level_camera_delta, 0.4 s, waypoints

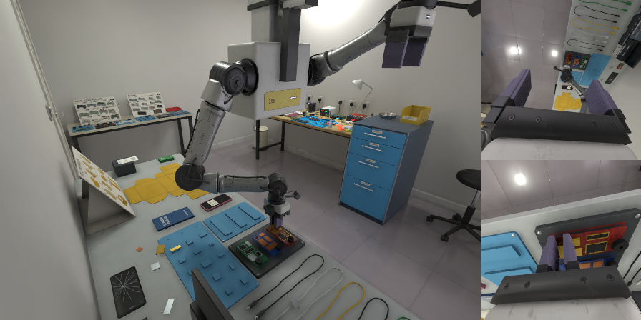R 132 611 750, 2 100 -4, 62 -4 -79, 12. L 379 14 584, 0 100 0, -80 0 -59, 94. Base. Camera 1449, -1 40 91, 100 2 0

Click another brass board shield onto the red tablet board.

R501503499500500500515 L500500500
